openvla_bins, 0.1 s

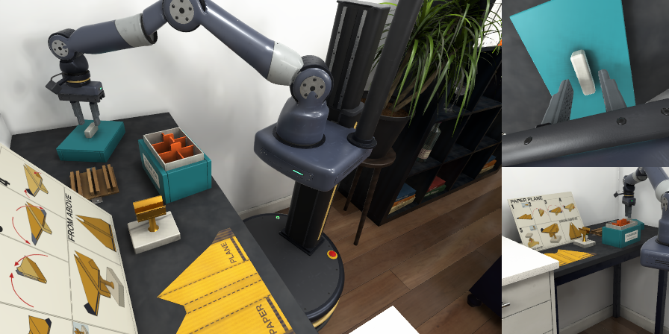R -499 -143 900, -8 81 59, -100 -4 -7, 36. Base. Camera 541, 8 -81 -59

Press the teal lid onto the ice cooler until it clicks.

127 134 132 128 128 128 84 128 128 128
